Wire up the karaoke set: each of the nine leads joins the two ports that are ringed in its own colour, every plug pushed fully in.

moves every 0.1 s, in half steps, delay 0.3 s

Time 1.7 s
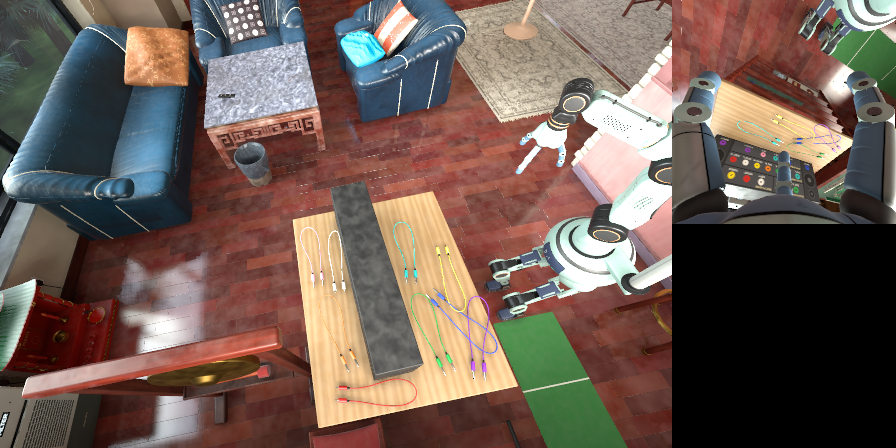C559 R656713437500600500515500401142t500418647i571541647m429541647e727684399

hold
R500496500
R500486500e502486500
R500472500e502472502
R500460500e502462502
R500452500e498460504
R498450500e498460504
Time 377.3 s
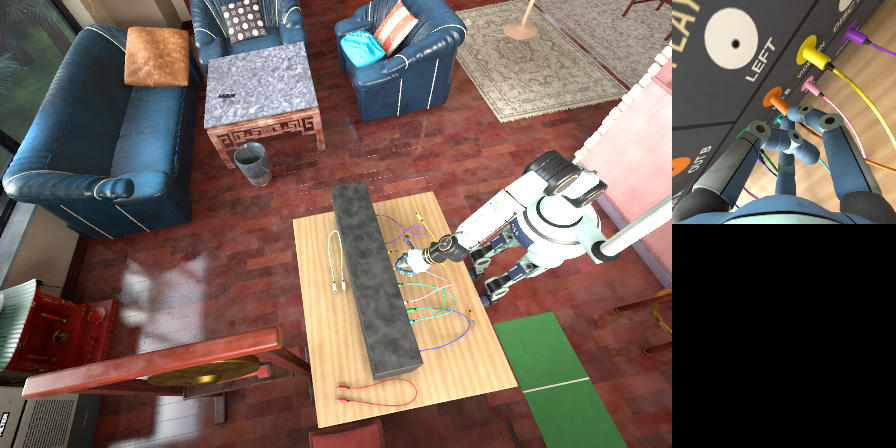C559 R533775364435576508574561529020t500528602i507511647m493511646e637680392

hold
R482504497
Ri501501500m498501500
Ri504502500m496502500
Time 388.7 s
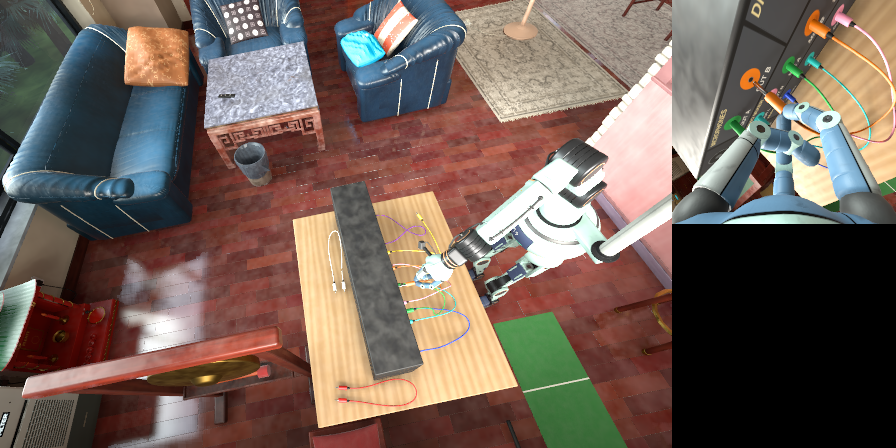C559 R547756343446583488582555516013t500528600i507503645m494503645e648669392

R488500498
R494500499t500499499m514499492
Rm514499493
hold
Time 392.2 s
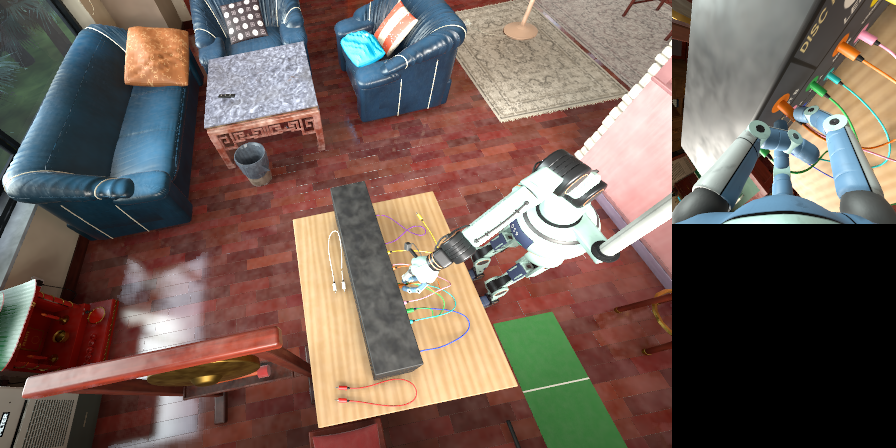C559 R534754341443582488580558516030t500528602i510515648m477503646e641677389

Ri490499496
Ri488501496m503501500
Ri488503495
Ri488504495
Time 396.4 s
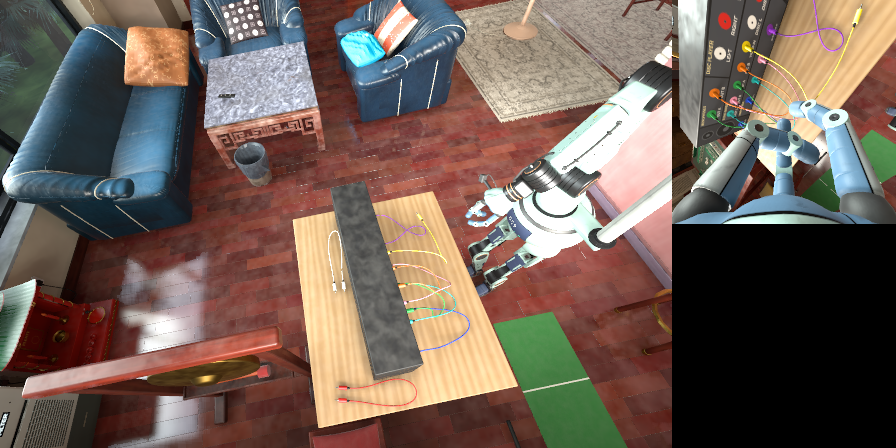C559 R597734393440580495580560506023t500528602i513508647m487508647e700646438

B490470522
B490469524
B490467525
B490466526
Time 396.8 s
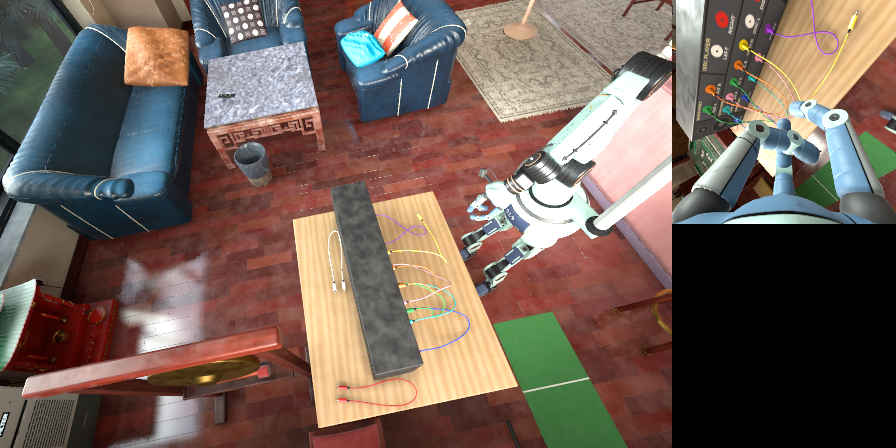C559 R600734399441580492579560511023t500528602i513508647m487508647e700646450

B489465527
B489464528
B488463529
B488462529
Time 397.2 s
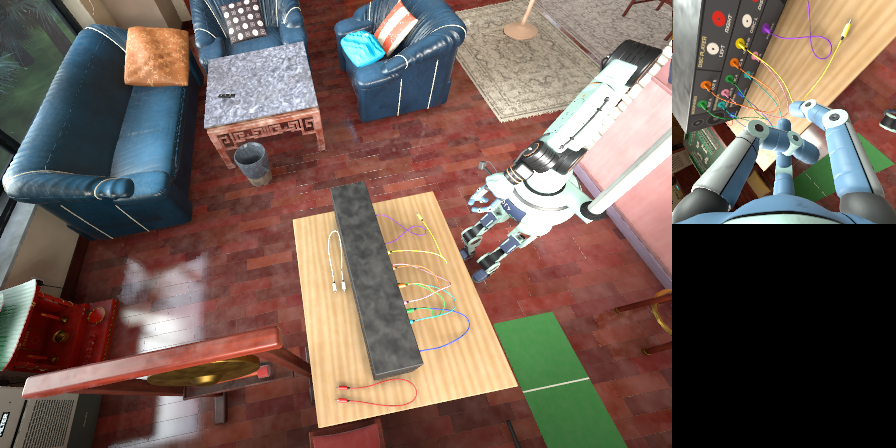C559 R602734407442580487578560518023t500528602i513508647m487508647e698646466

B488461529
B488461530
B488461531
B488460531
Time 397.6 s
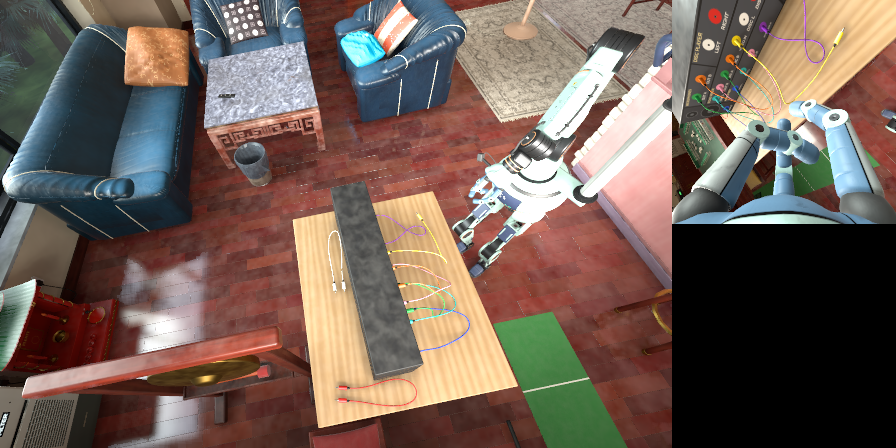C559 R605734416443580482576560525023t500528602i513508647m487508647e695646484

R500500500 B488459531
B488460530
B487461530
B487461530
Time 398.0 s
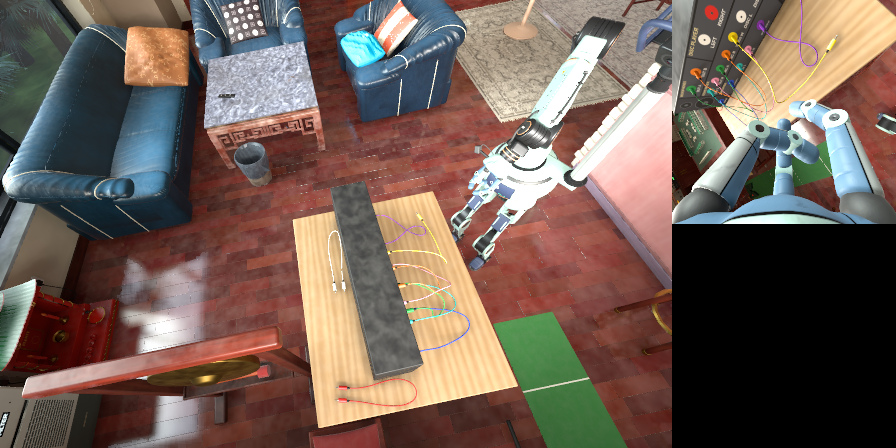C559 R606734426445580476574560532023t500528602i513508647m487508647e689646501

B488461530
B489462530
B489463529
B489464528
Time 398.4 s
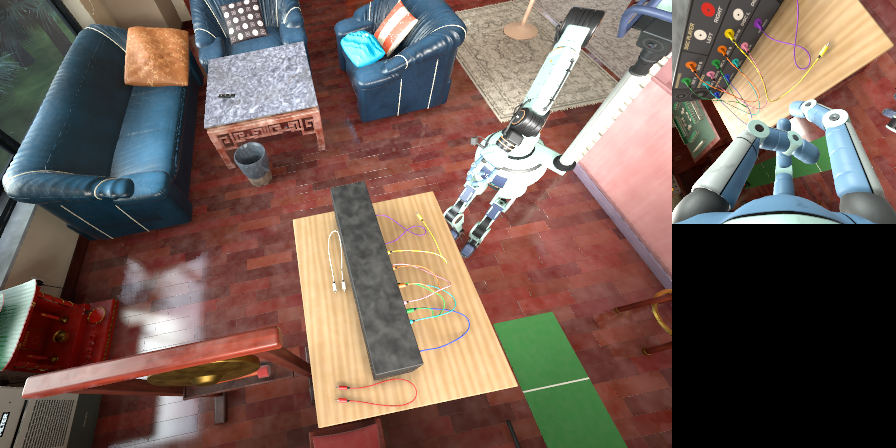C559 R607734436447580471570560538023t500528602i513508647m487508647e683646519

B489464527
B489465526
B489467525
B490469524
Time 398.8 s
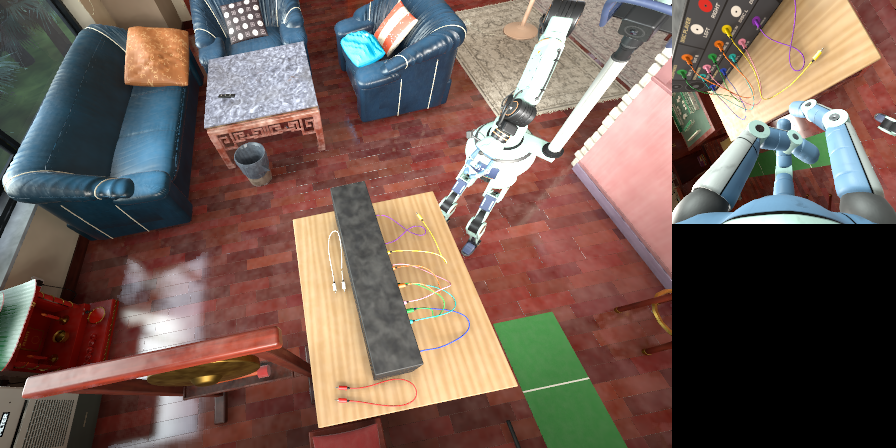C559 R607734444450580467567560544023t500528602i513508647m487508647e675646534

B490470523
B491472522
B492474520
B492475519
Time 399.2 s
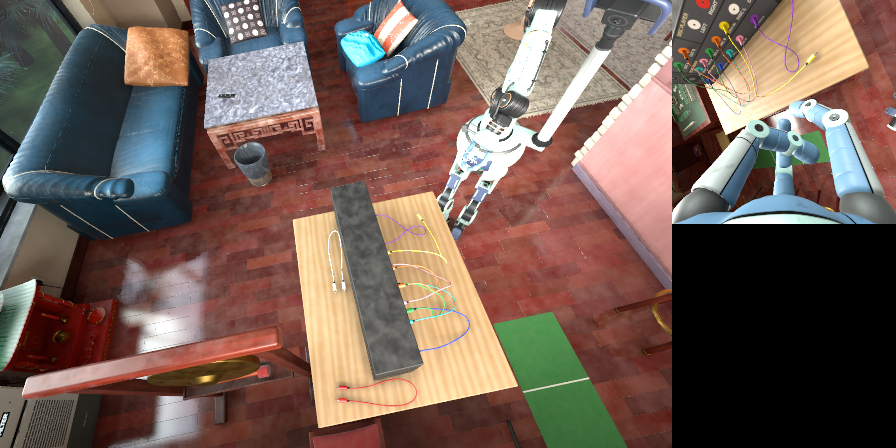C559 R606734452453580463563560549023t500528602i513508647m487508647e667646546

B493477517
B494480516
B494482514
B494484513
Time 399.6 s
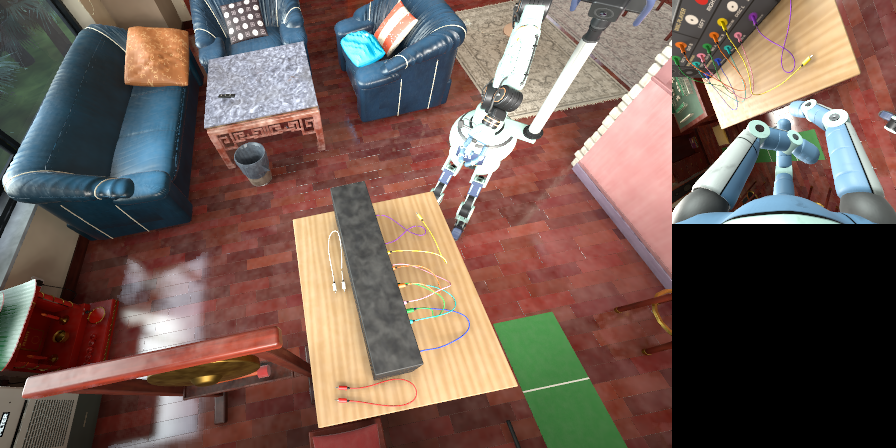C559 R605734458455580460560560553023t500528602i513508647m487508647e660646556

B495486511
B496489509
B497491507
B498493505
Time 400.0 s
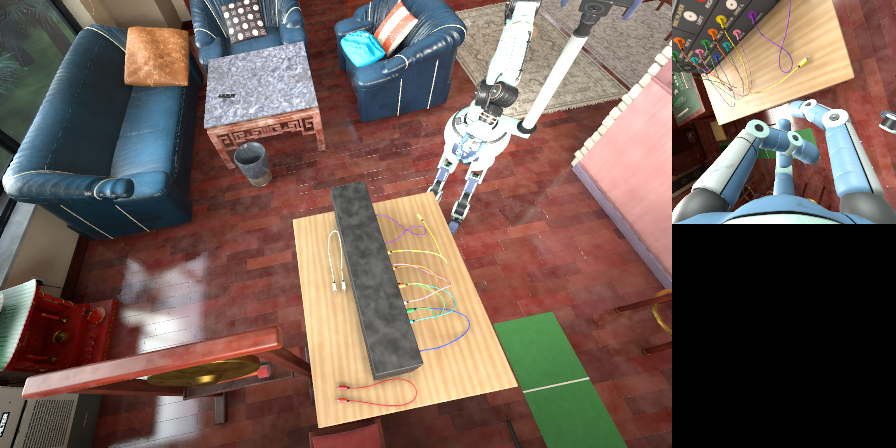C559 R604734462457580459558560555023t500528602i513508647m487508647e655646562

B499496503
hold
B500499500
B500498501
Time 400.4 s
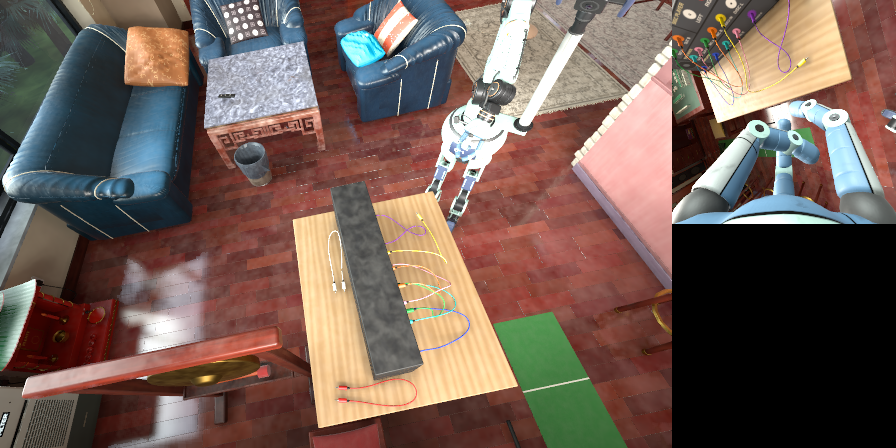C559 R603734464458580458557560556023t500528602i513508647m487508647e653646565

B501497502
B501496502
B501494503
B501493503
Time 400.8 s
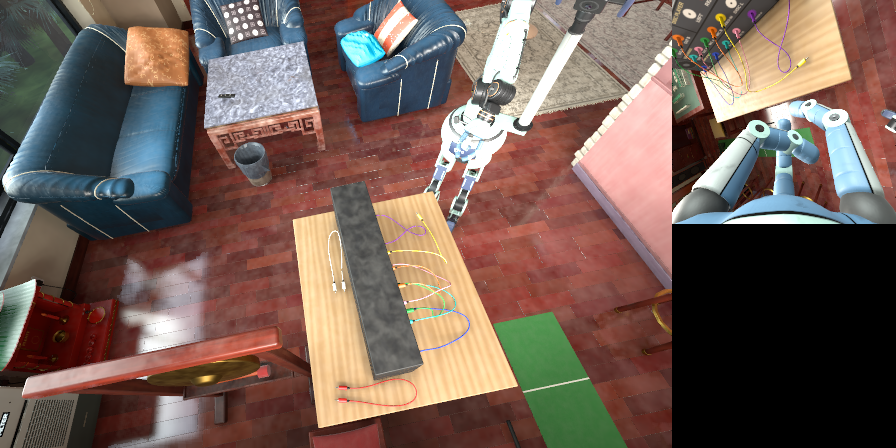C559 R603734464458580458557560556023t500528602i513508647m487508647e653646565

B502491504
B502490505
B502489506
B503488506
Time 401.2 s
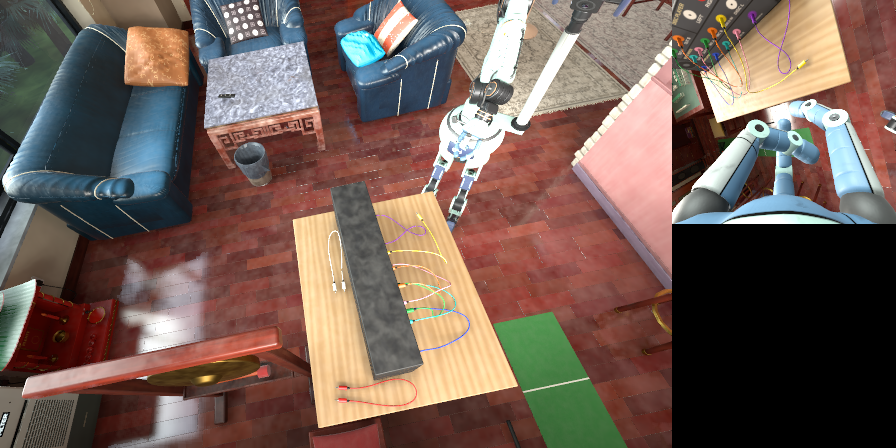C559 R601734465458580457556560557023t500528602i513508647m487508647e650646566

B503487506
B503486507
B504484508
B504482509
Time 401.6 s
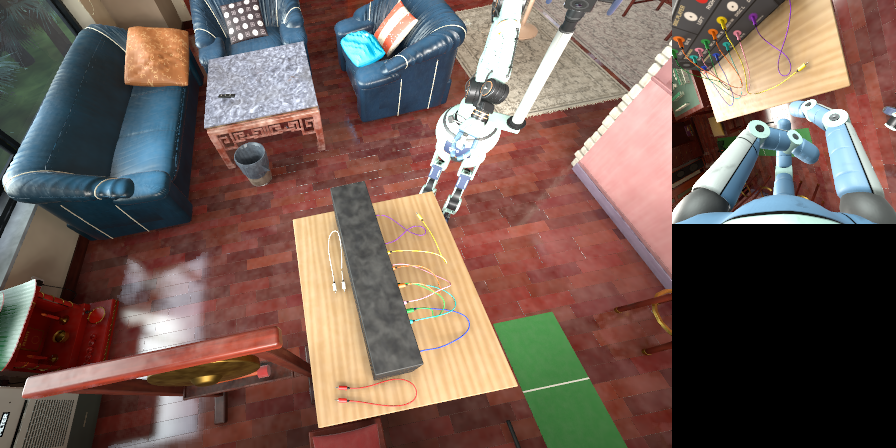C559 R598734465459580457555560558023t500528602i513508647m487508647e645646568

B504481509
B504481509
B505480510
B505478511
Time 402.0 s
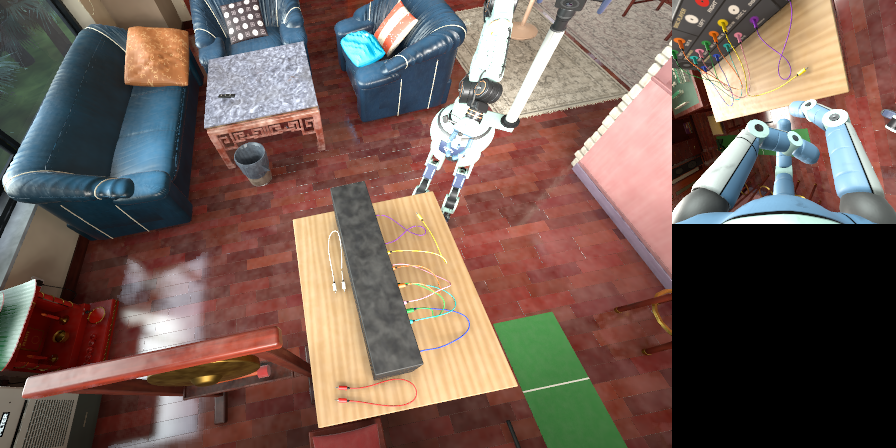C559 R593734466460580456554560559023t500528602i513508647m487508647e637646570

B505477511
B505476512
B506475513
B506474513
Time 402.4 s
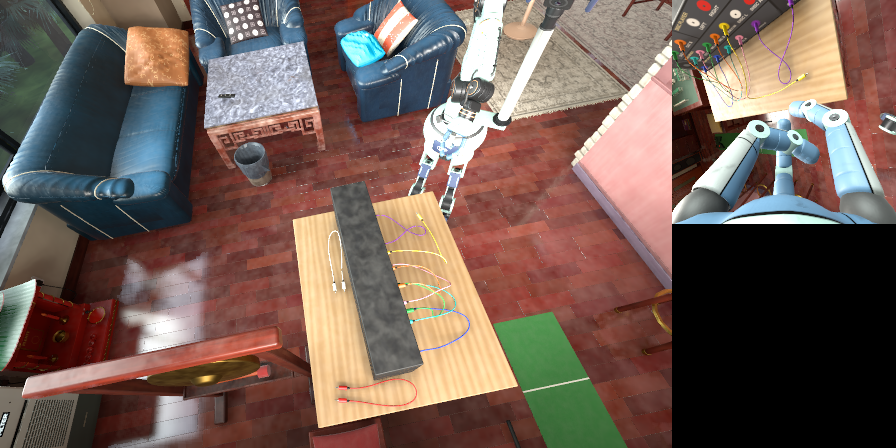C559 R587734468461580454552560561023t500528602i513508647m487508647e628646572

B506473513
B506472513
B507471514
B507470515
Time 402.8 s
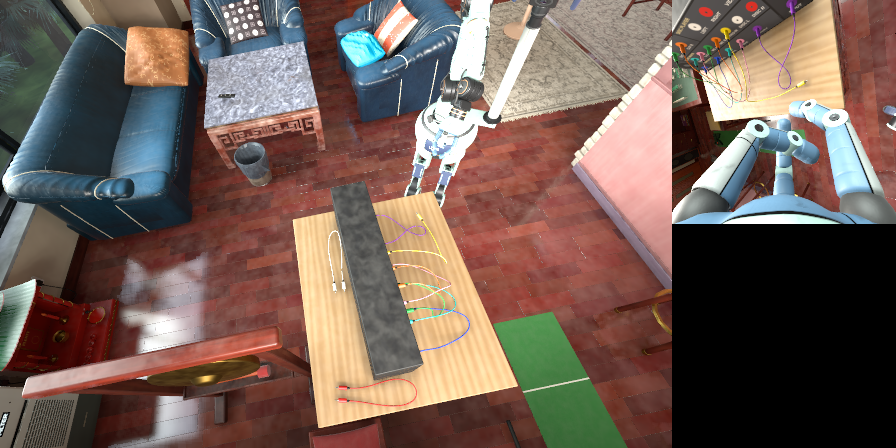C559 R580734469463580453549560563023t500528602i513508647m487508647e616646575

B507469516
B507468516
B507467516
B508467516
